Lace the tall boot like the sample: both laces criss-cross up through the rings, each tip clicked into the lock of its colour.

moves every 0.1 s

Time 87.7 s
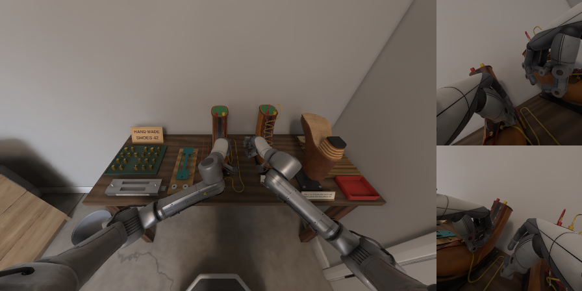C542 R529621376463577551480439577006t517535623i518567624m507547580r489544571e602629266 L509625381527578557487561422000t519454623i520442625m507452568r489454560e419628289 E500542

R493500489516488478500 L500495500492517514500
R492501488516488477500e520485503 L500495500492518514500e474459535
R493502488516488477500 L501495500493518514500e476455535
R494502489516488477500 L501495500493518513500
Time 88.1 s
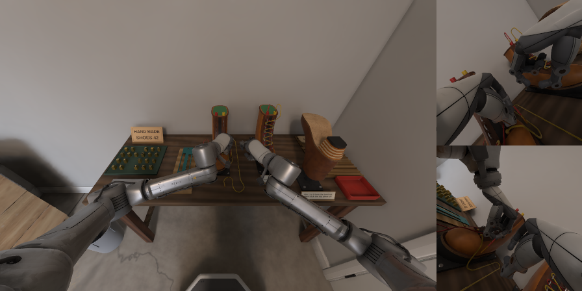C542 R527622372478574563450436558006t517535623i518567624m507547580r489544571e611623266 L509625380523587543459549423000t519454623i520442625m507452568r489454560e409612303 E500542

R493503489516487477500 L501495500494518513500
R491502491516487477500 L501495500495520513500
R489503494516488477500 L501496500495521513500
R487503497515488478500 L501496500496523513500
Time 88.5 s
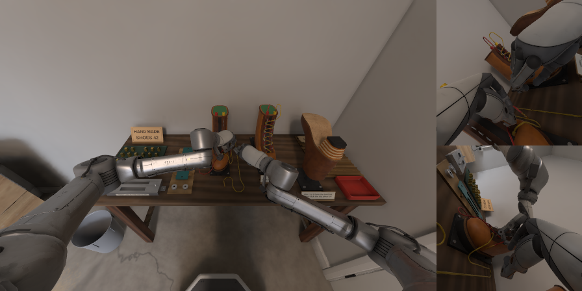C542 R523623369491561579418450529006t517535623i518567624m507547580r489544571e616617269 L510624380514594530427530439000t519454623i520442625m507452568r489454560e403591314 E500542

R485503500515488478500 L501496500497525513500
R483503501515488477500 L501496500497526512500
R483503501515488477500 L501495501497526511500
R484503502515488478500 L502495501497525510500
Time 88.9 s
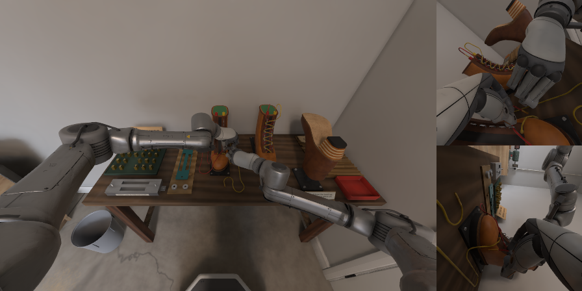C542 R516624370494544590403478504006t517535623i518567624m507547580r489544571e617609278 L510623380506597522405513471000t519454623i520442625m507452568r489454560e404566323 E500542

R485503502514489480500 L502495501497524509500
R489502501511491484500 L502496500497519508500
R492501500507494489500 L502496498497513507500
R496500499504497494500 L501498497498506505500
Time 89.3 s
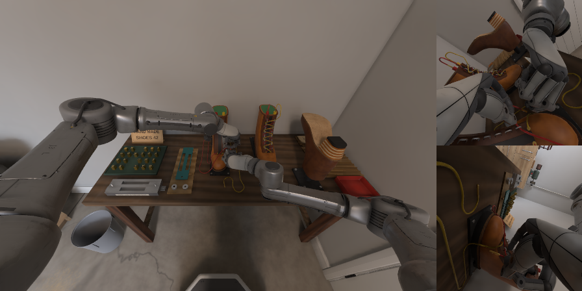C542 R512625371492531595400499491006t517535623i518567624m507547580r489544571e617603285 L511622380501598518400502495000t519454623i520442625m507452568r489454560e412551327 E500542

R498499499 L500499498499502502500
hold
hold
hold
